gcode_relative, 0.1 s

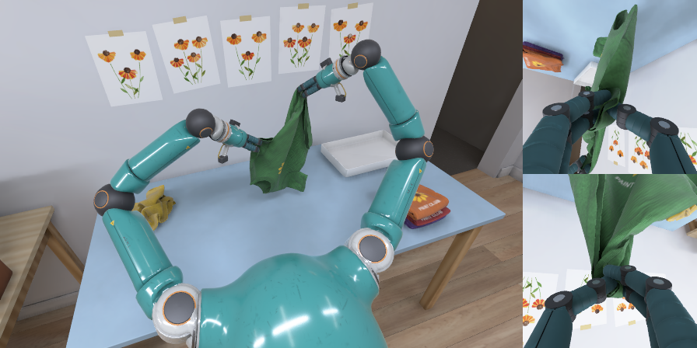R 555 -263 508, 73 36 -59, -44 90 0, 0, tips 0 1 140, 12 1 143, -12 8 146. L 489 -60 392, 41 -65 -64, 84 54 -1, 0, tips 0 3 140, 12 -7 144, -12 -8 145. Base. Camera -246 116 843, 77 -20 -60, -30 -95 -6

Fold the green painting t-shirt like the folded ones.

T1 G91 G1 X-2.6 Y-1.0 Z-4.3 A-0.2 B0.1 C2.8 S0.0
T2 G91 G1 X0.0 Y7.7 Z7.2 A-0.2 B-0.2 C-1.1 S0.0
